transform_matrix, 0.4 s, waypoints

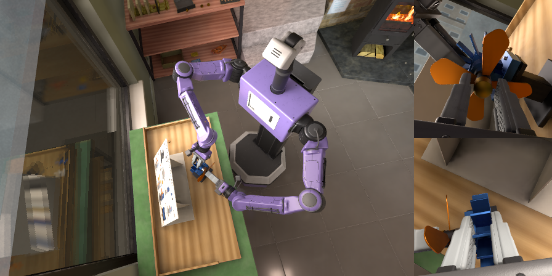R 533 -46 185, 49 6 -87, 12 -99 0, 23. L 517 31 139, 13 -99 -2, -18 -1 -98, 32. Base. Camera 633 308 1314, -19 -35 -92, -76 64 -9
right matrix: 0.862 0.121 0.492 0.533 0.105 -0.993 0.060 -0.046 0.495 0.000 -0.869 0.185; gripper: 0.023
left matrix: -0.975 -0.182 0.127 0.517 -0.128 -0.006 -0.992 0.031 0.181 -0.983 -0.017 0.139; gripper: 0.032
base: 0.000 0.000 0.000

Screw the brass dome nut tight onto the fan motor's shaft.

right matrix: 0.863 0.121 0.490 0.533 0.105 -0.993 0.061 -0.047 0.494 -0.001 -0.870 0.183; gripper: 0.000
left matrix: -0.845 0.519 0.128 0.517 -0.102 0.077 -0.992 0.030 -0.525 -0.851 -0.012 0.139; gripper: 0.002
